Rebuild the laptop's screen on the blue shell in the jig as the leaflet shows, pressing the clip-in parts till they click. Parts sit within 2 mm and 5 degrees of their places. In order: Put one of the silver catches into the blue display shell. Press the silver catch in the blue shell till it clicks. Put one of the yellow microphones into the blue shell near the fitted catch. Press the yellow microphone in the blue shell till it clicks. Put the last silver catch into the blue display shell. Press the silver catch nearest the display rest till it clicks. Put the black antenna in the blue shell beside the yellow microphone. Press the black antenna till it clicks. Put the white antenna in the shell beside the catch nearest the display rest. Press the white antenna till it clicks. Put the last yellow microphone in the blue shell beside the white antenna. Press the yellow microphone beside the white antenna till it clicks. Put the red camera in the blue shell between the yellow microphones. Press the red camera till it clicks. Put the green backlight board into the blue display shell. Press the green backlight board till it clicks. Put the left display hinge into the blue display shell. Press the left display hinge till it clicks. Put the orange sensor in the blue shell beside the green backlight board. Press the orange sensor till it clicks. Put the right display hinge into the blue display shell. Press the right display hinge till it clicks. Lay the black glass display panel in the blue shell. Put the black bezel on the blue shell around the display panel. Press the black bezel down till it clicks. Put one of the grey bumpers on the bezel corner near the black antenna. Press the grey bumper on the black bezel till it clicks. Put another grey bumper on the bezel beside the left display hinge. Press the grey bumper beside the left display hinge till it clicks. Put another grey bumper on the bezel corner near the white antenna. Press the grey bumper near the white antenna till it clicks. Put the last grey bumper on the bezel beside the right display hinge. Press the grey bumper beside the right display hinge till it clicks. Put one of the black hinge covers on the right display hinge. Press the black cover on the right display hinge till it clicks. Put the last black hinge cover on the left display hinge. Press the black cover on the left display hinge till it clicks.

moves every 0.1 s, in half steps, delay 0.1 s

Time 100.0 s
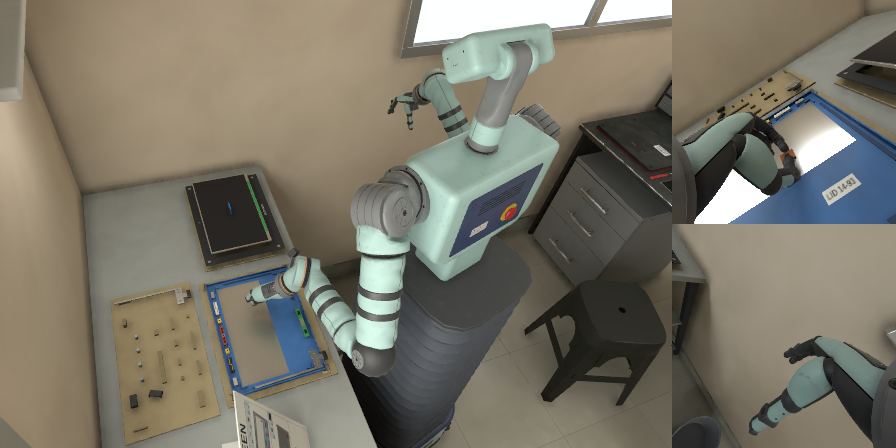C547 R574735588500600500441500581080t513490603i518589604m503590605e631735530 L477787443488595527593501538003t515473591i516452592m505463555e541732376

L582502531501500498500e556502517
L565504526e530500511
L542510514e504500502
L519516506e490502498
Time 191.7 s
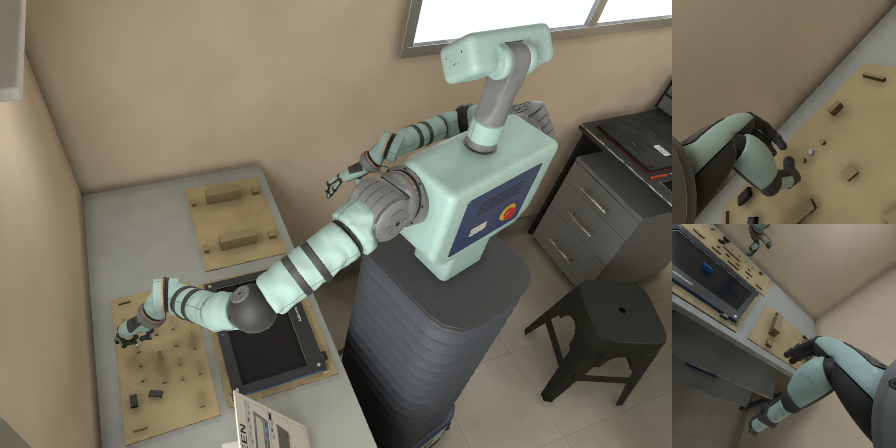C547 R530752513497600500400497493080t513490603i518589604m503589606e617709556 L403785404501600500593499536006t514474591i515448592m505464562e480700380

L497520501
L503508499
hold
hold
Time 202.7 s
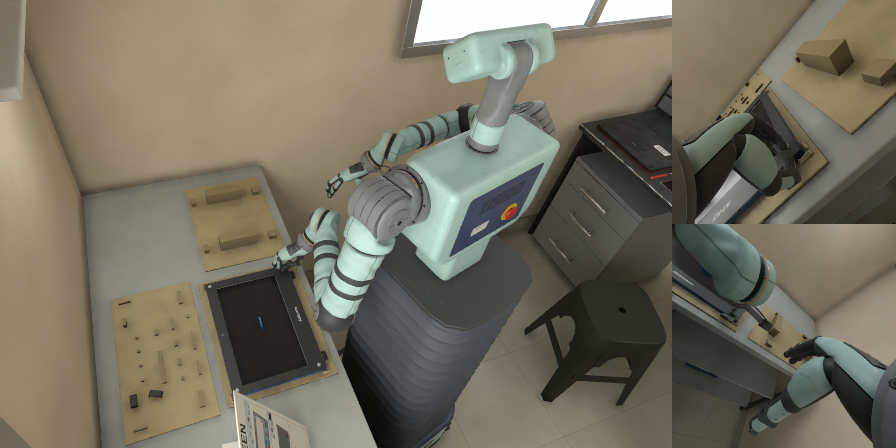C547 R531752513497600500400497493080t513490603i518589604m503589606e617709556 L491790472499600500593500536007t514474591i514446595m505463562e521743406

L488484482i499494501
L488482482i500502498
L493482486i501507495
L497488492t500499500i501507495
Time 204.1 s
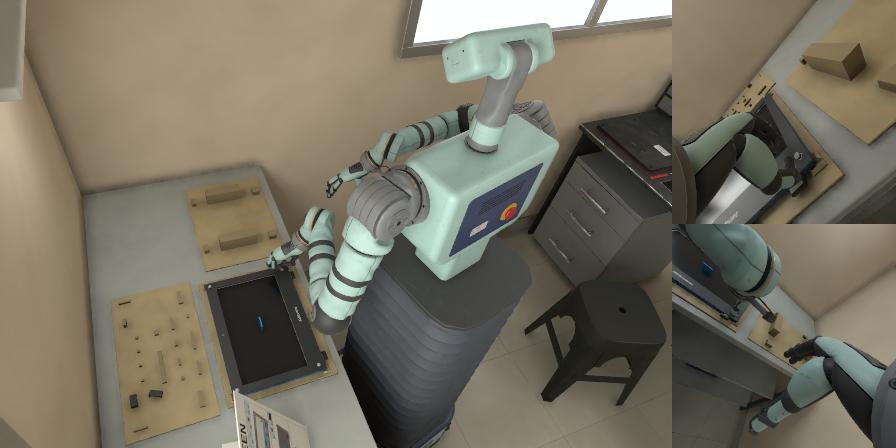C547 R530752513497600500400497493080t513490603i518589604m503589606e617709556 L487788471500600500593500536007t515474591i515446592m505463562e518742405

L500508500t500496500i501506500
L501504498
Lt500497500i501506500
Lt500498500i500506500
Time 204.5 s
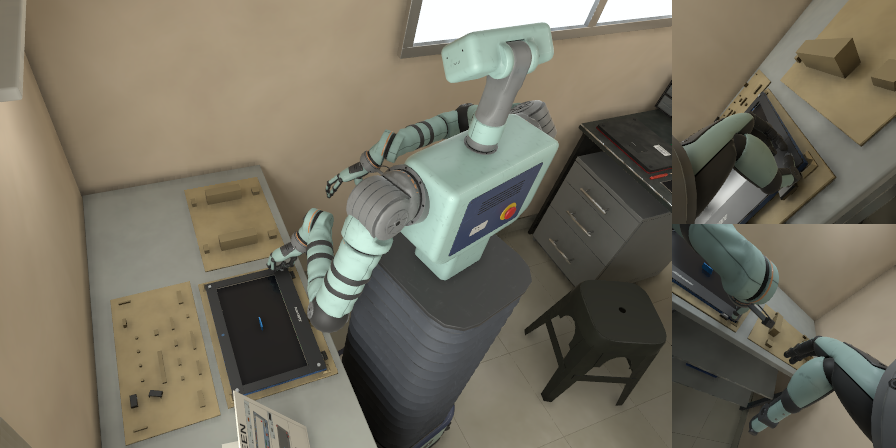C547 R530752513497600500400497493080t513490603i518589604m503589606e617709556 L487791471500600500593500536001t515471591i516451592m505463562e518742405

Lt500498500i500506499
Lt500500499i500502498
Lt501498498i501503497m500500498
Lm500500497
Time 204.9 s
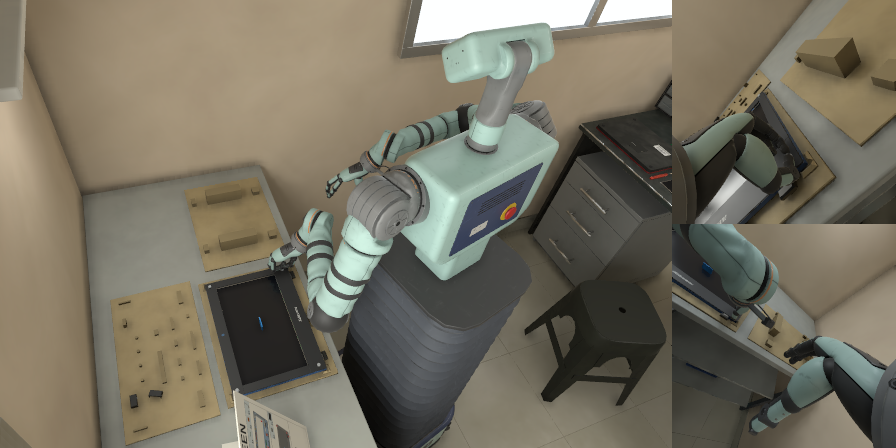C547 R530752513497600500400497493080t513490603i518589604m503589606e617709556 L487791471500600500593500536000t514471591i515454593m505463562e518742406

Lt500497499
Li500503499m500500497
hold
L503494499m500500498
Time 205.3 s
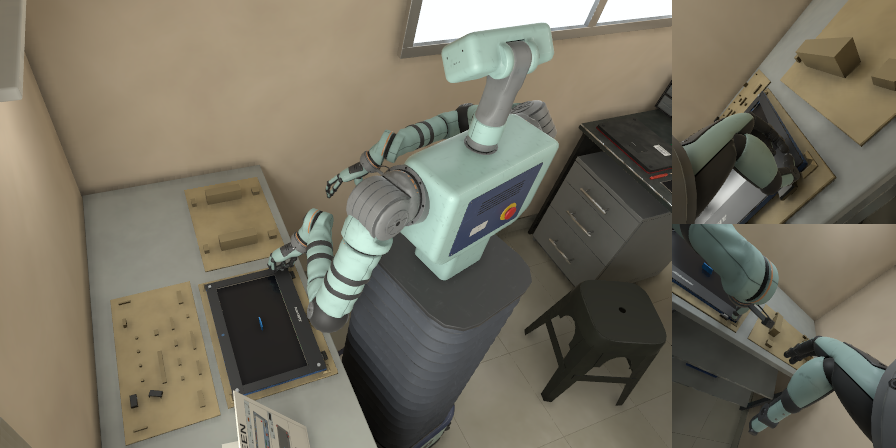C547 R530752513497600500400497493080t513490603i518589604m503589606e617709556 L487791471500600500593500536000t515471591i516454592m505463559e518742405

L503492499
hold
L501496498
hold
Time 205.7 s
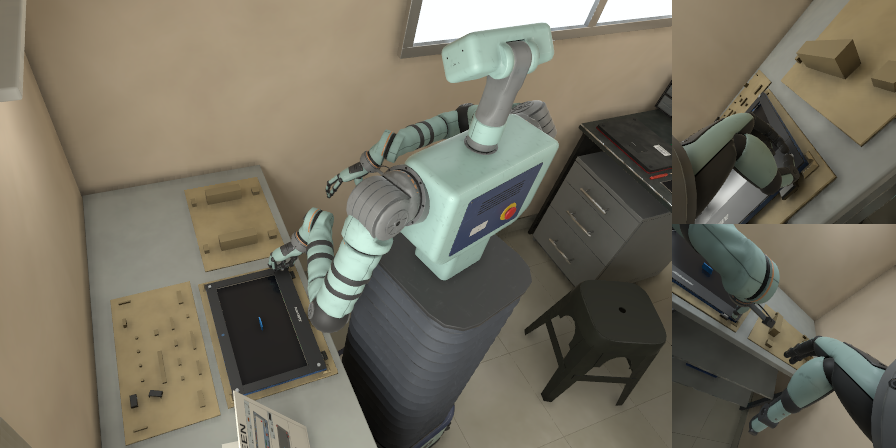C547 R530752513497600500400497493080t513490603i518589604m503589606e617709556 L487790471500600500593500536000t514471591i515454592m505463557e518742405

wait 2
L501496498
L499498497
L501502498
Lt500499500i500501500
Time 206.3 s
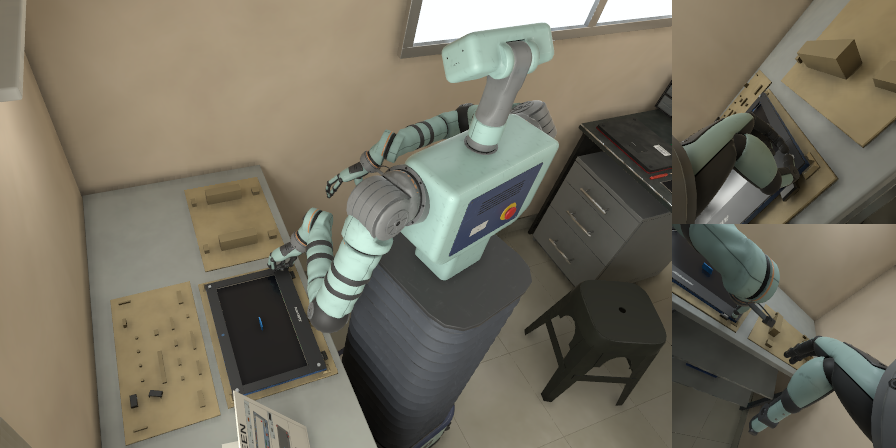C547 R530752513497600500400497493080t513490603i518589604m503589606e617709556 L487790471500600500593500536000t514471591i515454592m505463557e518742405

L501500498t500501500i500499500
Lt500502500i500498500
Lt500503500i500497500
Lt500504500i499494500m500500502
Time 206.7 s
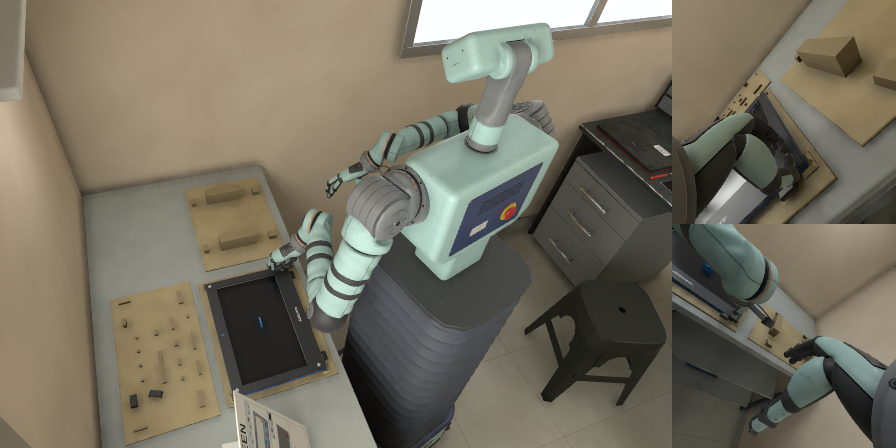C547 R530752513497600500400497493080t513490603i518589604m503589606e617709556 L487791471500600500593500536002t514472591i516453592m505463557e518742405

Lt500501499i499495499
Lm500500504
L502496501t500499500m500501503
L504486500m500500502
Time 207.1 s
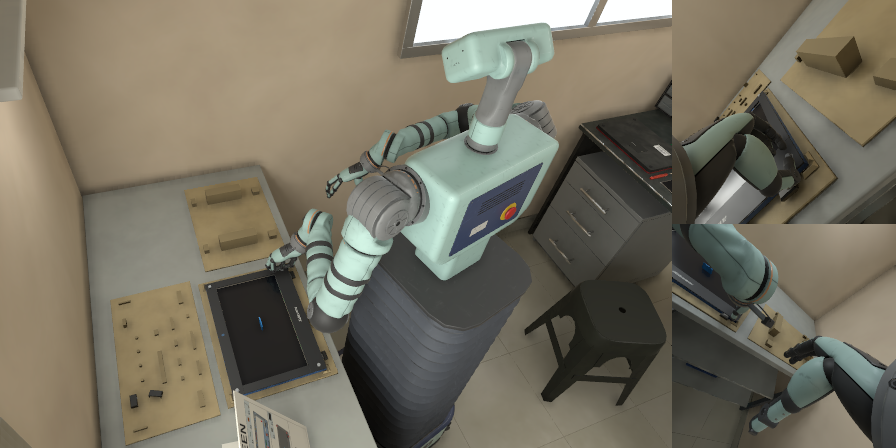C547 R530752513497600500400497493080t513490603i518589604m503589606e617709556 L487791471500600500593500536006t514474590i515447592m505464561e518742405

L507478499m500500501
L517486501m500500501
L527498503m500500501
L522506501
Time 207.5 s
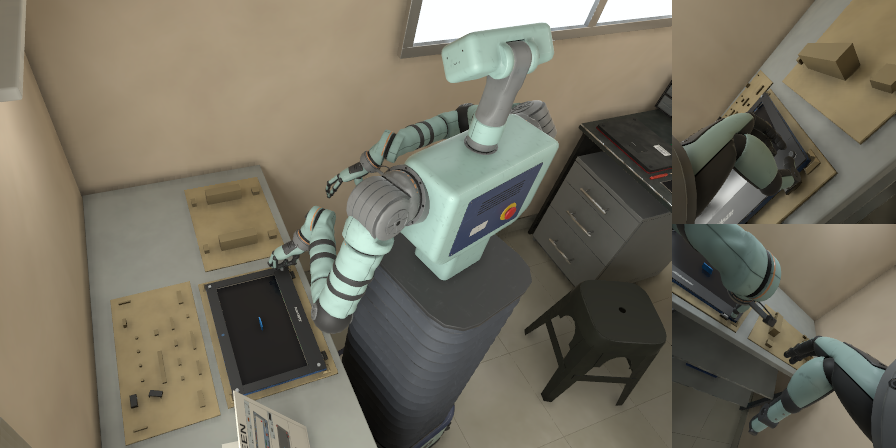C547 R530752513497600500400497493080t513490603i518589604m503589606e617709556 L490788471500600500593500536006t514474591i515447592m505464562e521742406

L509510500
L503512499e487498499
L500510500
L501510498
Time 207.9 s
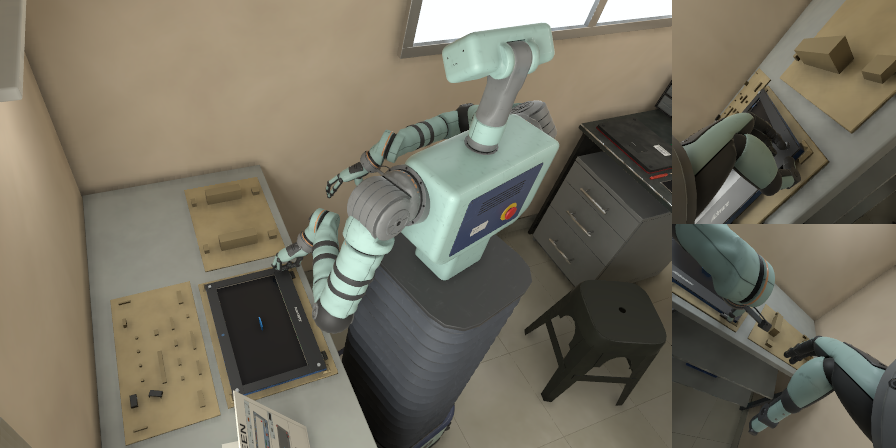C547 R530752513497600500400497493080t513490603i518589604m503589606e617709556 L491791472500600500593500536005t514474591i515448590m505464562e520742406

L501510498
L503510499i499498503
Li499498504
hold
Li499497505
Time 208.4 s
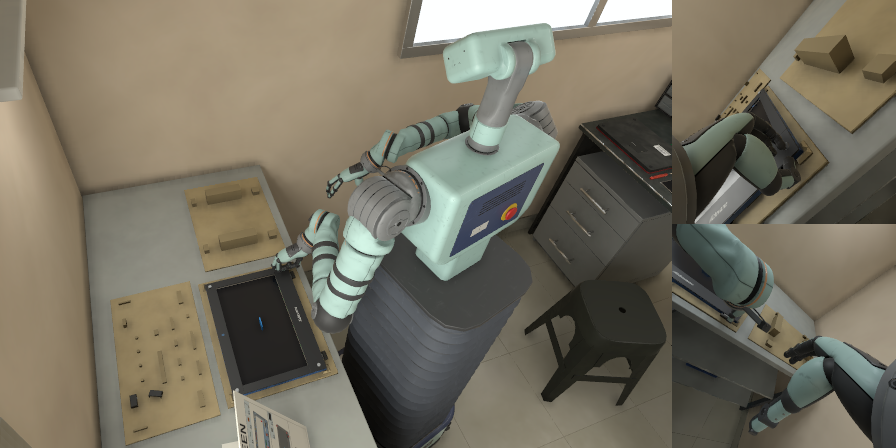C547 R531752513497600500400497493080t513490603i518589604m503589606e617709556 L491791472499600500593501536005t514473591i515449589m505464562e520742406

L503510499
L503514499i499496506
L503518499
L503520499
L503524499i498494506
Li498494507
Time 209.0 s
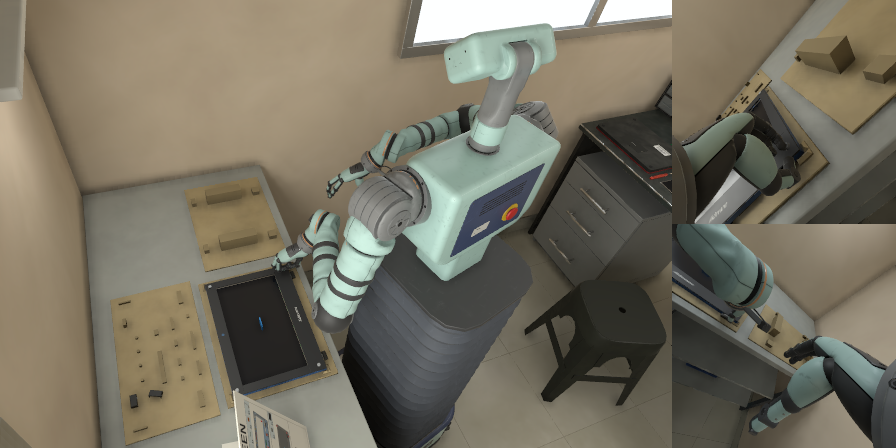C547 R531752512497600500400497493080t513490603i518589604m503589606e617709556 L490791471498600500593502536004t514473591i515450589m505464562e519742406

hold
Li498493508
Li498492508
Li498491509
hold
L503526499i497490509
hold
L503528499i497489509
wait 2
L503522499
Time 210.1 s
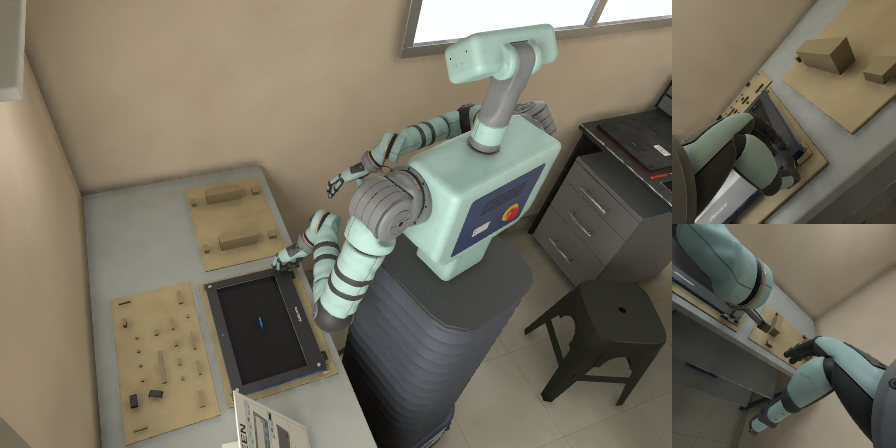C547 R531752512496600500400496493080t513490603i518589604m503589606e617709556 L490791472497600500593502536004t514473591i515449590m505464562e519742406

L503518499
L501514498i497489508
L501510498
L501506498i497489507
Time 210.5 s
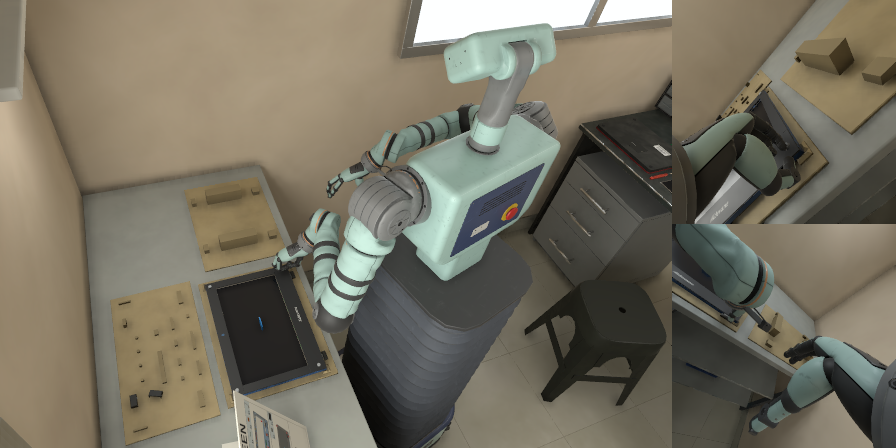C547 R531752513497600500400497493080t513490603i518589604m503589606e617709556 L491790472499600500593501536005t514473591i515448592m505464562e520742406

L500502496i498489506
L498500495
L496496494
L491490490i498491503
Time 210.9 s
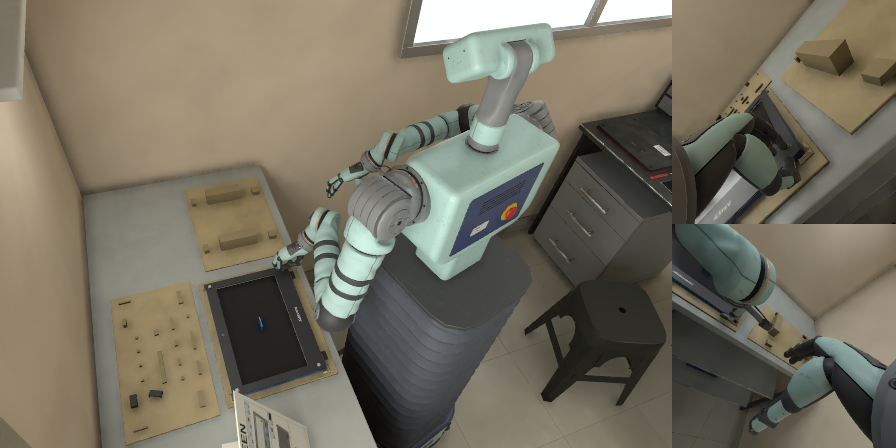C547 R531752513497600500400497493080t513490603i518589604m503589606e617709556 L491789472500600500593500536007t514474591i514444596m505464562e521743406

L487484484i499494501
L488482482i500503497
L491484485i502508495e490494487
L497488492i501508496
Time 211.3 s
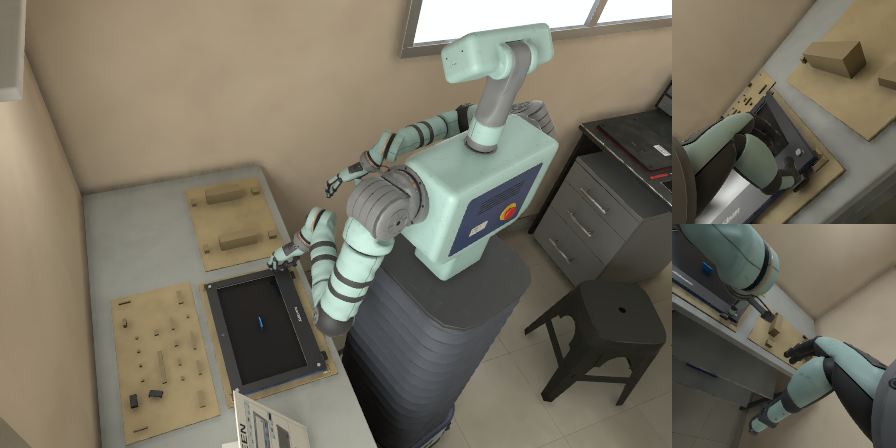C547 R530752513497600500400497493080t513490603i518589604m503589606e617709556 L488787469500600500593500536009t514474591i513441596m505464562e521742403

Li501505497
hold
L501498498
hold
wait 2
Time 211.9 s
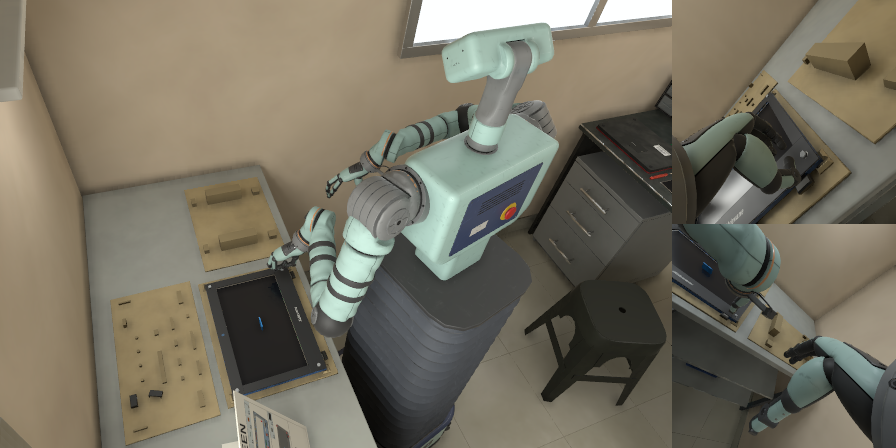C547 R530752513497600500400497493080t513490603i518589604m503589606e617709556 L488786468500600500593500536005t514473591i515447592m505464562e520741402

hold
L499508508
L495518517
L496520514
L499516506i500503500
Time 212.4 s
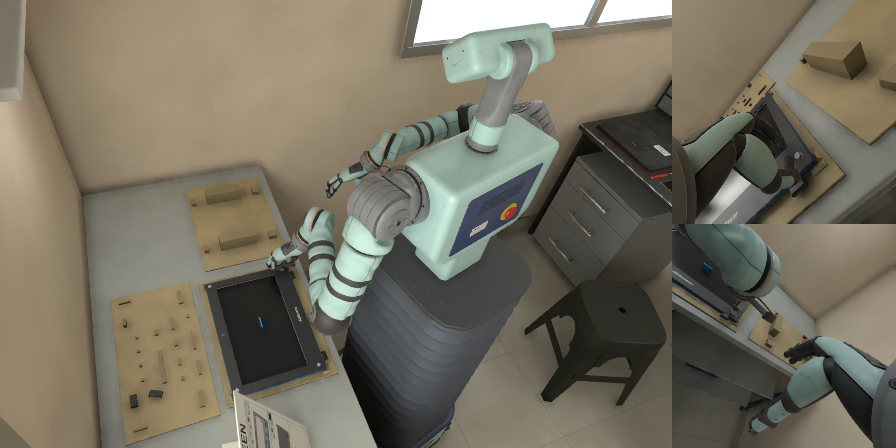C547 R530752513497600500400497493080t513490603i518589604m503589606e617709556 L487788470500600500593500536005t514473591i515447592m505464562e519742404

L500508500t500498500i500505500
L501502498i500505500
Lt501497500i501505500
Lt500497500i501505500
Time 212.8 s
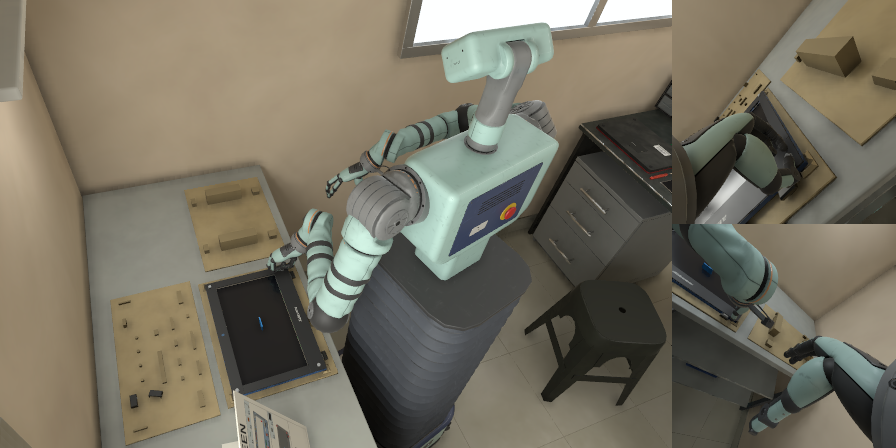C547 R530752513497600500400497493080t513490603i518589604m503589606e617709556 L487791471500600500593500536002t514472591i515451592m505464562e518742405

Lt500496500i501505500
Lt500500499i500501499
L503500499t500498498i500503498m500500499
Lm500500497
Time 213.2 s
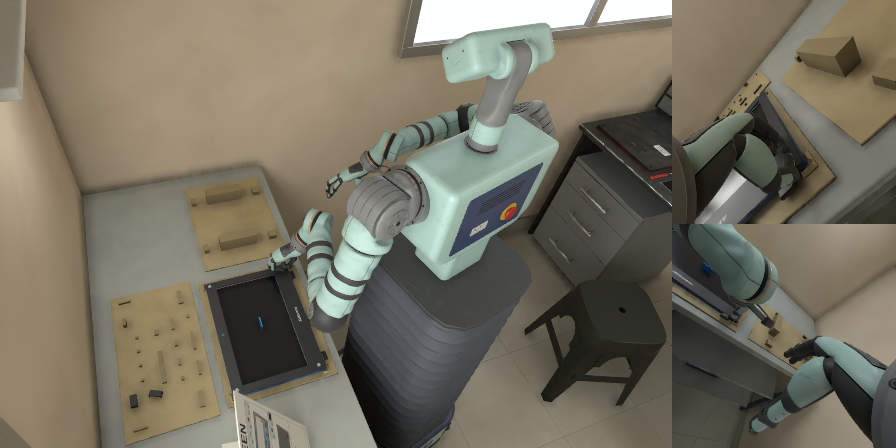C547 R530752513497600500400497493080t513490603i518589604m503589606e617709556 L487791471500600500593500536000t514471591i516454593m505464562e518742405

Lt501497498
Lm500500497
L501496498
L499482497
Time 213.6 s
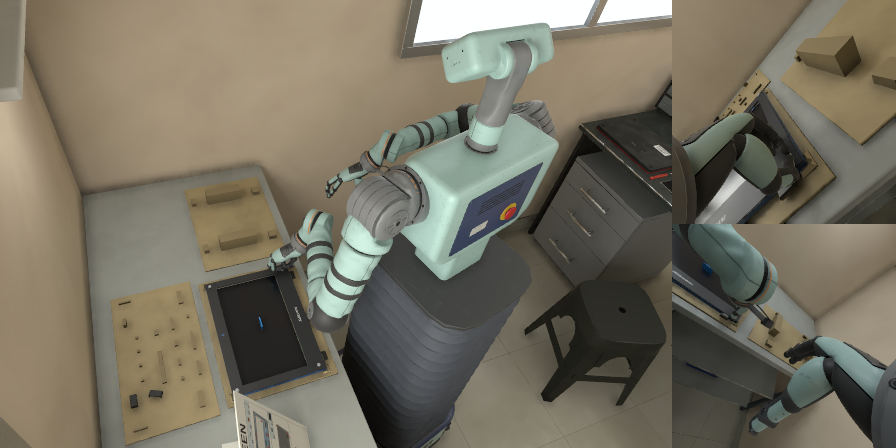C547 R530752513497600500400497493080t513490603i518589604m503589606e617709556 L487791471500600500593500536000t515471590i516454592m505463559e518742405

L497470497502500501500
L490474493509500504500e485492480
L479484489518500508500
L470492485528500510500
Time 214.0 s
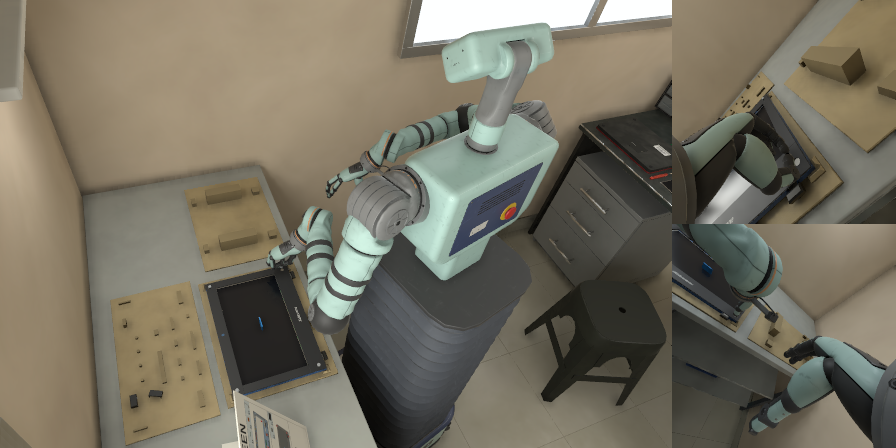C547 R530752513497600500400497493080t513490603i518589604m503589606e617709556 L485787470499600503593500536000t515471590i516454592m505464558e517741403

L466496483532500512500t500497499i501504498m500500499
L464500482534500512500e472468444
L463500484534500512500e487472449
L462498482533500514500e497476451
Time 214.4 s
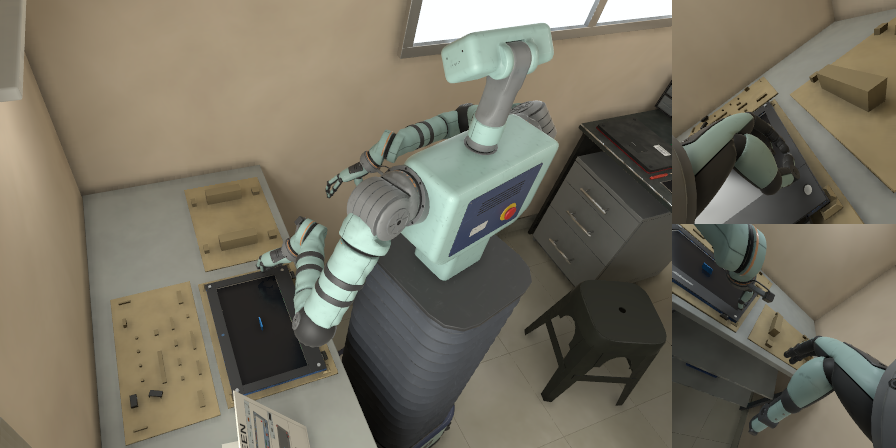C547 R530752513497600500400497493080t513490603i518589604m503589606e617709556 L476787468490595529593499536000t515472591i516455592m505463558e509733389

L462498482533500514500e504478456
L463500484534500512500e510482461
L463500484534500512500e516486468
L462500482533500514500e523490473
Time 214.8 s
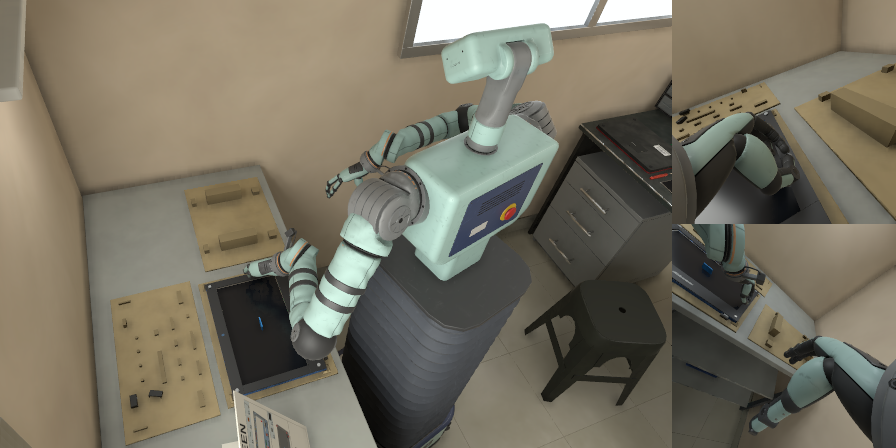C547 R530752513497600500400497493080t513490603i518589604m503589606e617709556 L468786465482585549593499536000t515472591i516455592m505464557e510730382

L461498483533500514500e527496479
L463500484534500512500e532504487
L463500484534498512500e539512495
L463498484533498514500e546518505
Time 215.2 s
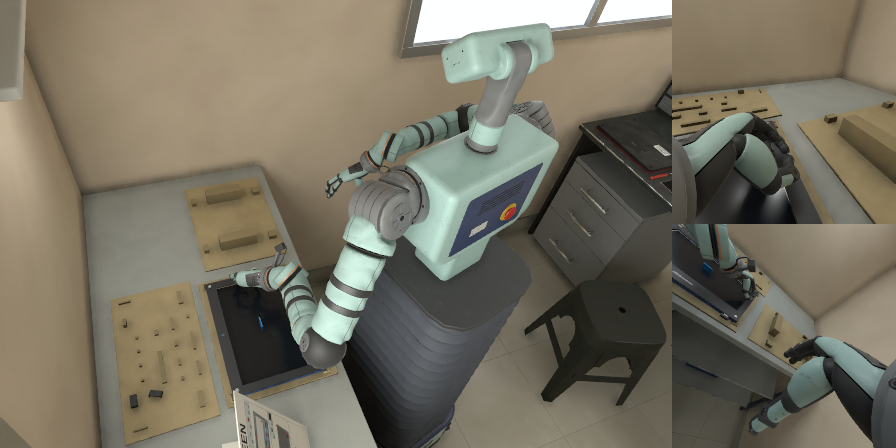C547 R530752513497600500400497493080t513490603i518589604m503589606e617709556 L459787462474569568593500535000t515472591i516455592m505464557e515729377

L464500487531500513500e557526520
L470500489528500512500e573538538
L477498492522500510500e586544559
L485496495515500506500e580540567
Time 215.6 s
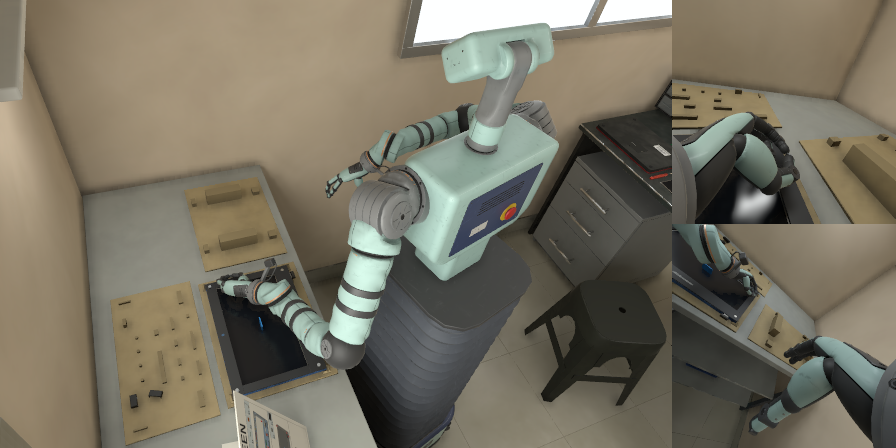C547 R530752513497600500400497493080t513490603i518589604m503589606e617709556 L451786460469548582593500536000t515472591i516455592m505464557e527734381

L493498495509500504500e564530565
L500500496e536516542
hold
hold
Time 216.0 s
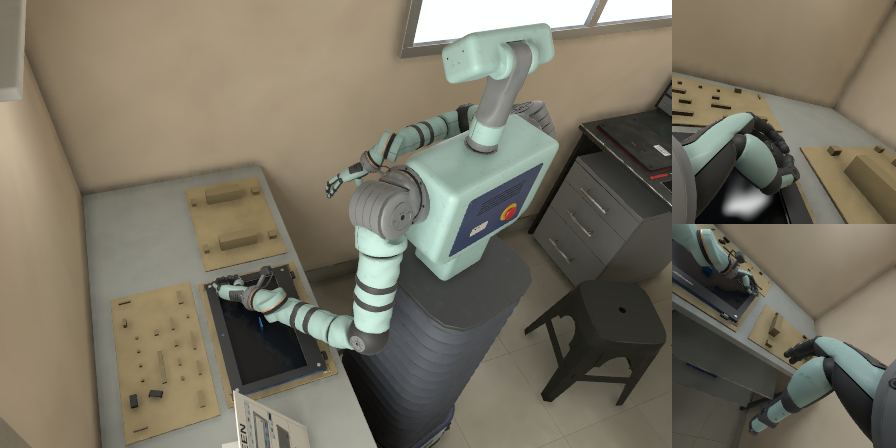C547 R530752513497600500400497493080t513490603i518589604m503589606e617709556 L449787459468541585594500535000t515472591i516455592m505464557e541741393

hold
hold
hold
hold
L501496503
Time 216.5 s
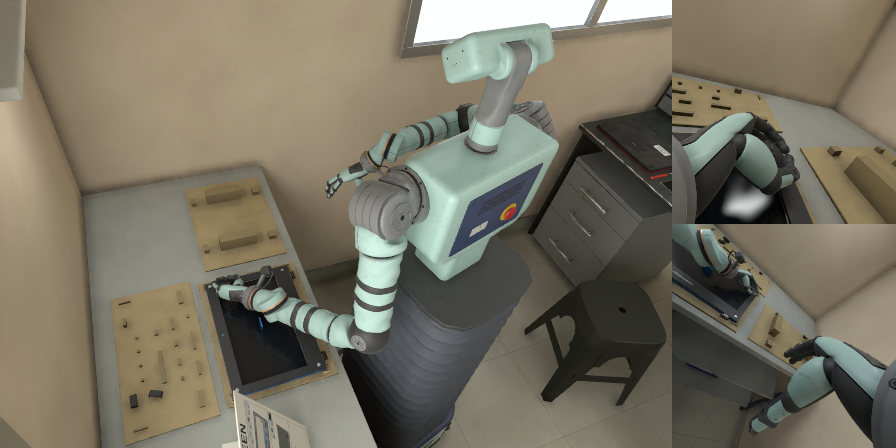C547 R530752513497600500400497493080t513490603i518589604m503589606e617709556 L448787459468541585593500536000t515472591i516455592m505464557e541741393

hold
hold
hold
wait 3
L498500499e522512534
